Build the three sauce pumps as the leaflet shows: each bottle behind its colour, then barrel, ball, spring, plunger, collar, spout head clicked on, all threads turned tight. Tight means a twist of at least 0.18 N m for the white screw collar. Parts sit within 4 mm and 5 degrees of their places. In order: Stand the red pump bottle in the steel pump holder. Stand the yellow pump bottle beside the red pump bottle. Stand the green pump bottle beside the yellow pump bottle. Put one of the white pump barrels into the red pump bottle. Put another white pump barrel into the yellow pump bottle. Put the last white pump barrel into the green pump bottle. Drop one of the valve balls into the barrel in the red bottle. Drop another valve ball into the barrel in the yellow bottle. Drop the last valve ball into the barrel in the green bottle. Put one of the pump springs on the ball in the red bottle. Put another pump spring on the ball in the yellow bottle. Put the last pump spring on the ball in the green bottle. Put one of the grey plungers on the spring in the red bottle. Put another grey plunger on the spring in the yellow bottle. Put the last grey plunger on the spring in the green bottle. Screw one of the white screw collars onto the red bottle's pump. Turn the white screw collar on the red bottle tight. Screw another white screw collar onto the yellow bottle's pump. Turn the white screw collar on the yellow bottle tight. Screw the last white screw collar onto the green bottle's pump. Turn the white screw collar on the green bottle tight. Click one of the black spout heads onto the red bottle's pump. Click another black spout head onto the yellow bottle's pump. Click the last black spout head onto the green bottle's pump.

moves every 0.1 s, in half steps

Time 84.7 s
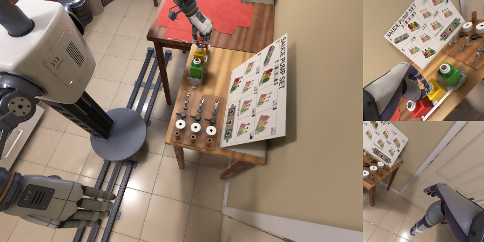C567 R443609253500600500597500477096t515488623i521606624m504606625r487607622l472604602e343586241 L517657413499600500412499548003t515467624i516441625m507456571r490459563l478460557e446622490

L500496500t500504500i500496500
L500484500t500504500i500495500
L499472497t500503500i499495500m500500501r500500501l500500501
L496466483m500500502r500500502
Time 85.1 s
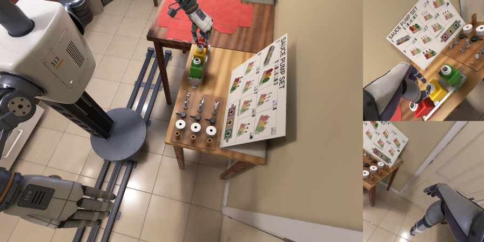C567 R443609253500600500597500477096t515488623i521606624m504606625r487607622l472604602e343586241 L517653412500600500412500548009t515471624i515436625m507456571r490459563l478460557e447621490

L490470465t500501500l500500502
L482482436i500499500m499500502r500500502
L475498413
L471520401r500501501l501501501e548498452
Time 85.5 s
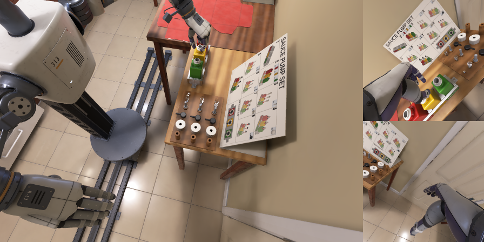C567 R443609253500600500597500477096t515488623i521606624m504606625r487607622l472604602e342586241 L513651399500600500412500548010t515471624i515435625m506456574r490459565l478460559e453621484

Re500502500 L472538403m500500501e545506448
L474558412e541520448
L476572423e535532449
L477582428e529536455
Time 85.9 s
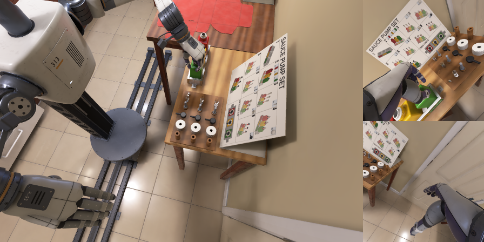C567 R443609253500600500597500477096t515488623i521606624m504606625r487607622l472604602e343586241 L507663381499600500412499548011t515471624i515435625m506457574r490460566l479461559e461624474

L481582430e528534454
L481582433
L483578441
L488564464501498498500
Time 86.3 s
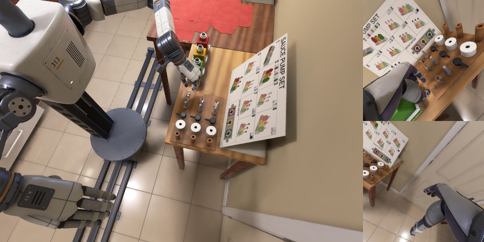C567 R443609253500600500597500477096t515488623i521606624m504606625r487607622l472604602e343586241 L504679368499600500412499548011t515471624i515435625m506457574r490460566l479461559e466632464

L495546485
L499524497
hold
hold
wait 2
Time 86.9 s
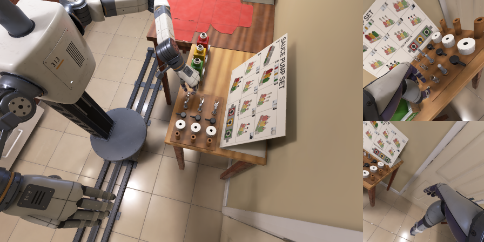C567 R443609253500600500597500477096t515488623i521606624m504606625r487607622l472604602e343586241 L504684367500600501412500548011t515471624i515435625m506457574r490460566l479461559e467635462

hold
hold
L499512502
L499522502
L499530502
